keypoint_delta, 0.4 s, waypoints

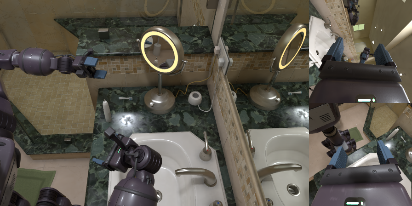R -151 746 423, -77 46 45, 41 -19 89, 80. L -235 780 840, 93 -18 -31, -24 -95 -20, 83. Camera 1087, 1 77 64, 100 -1 0

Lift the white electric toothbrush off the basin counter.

R527524526489460539513473517 L478554495494549446504497527
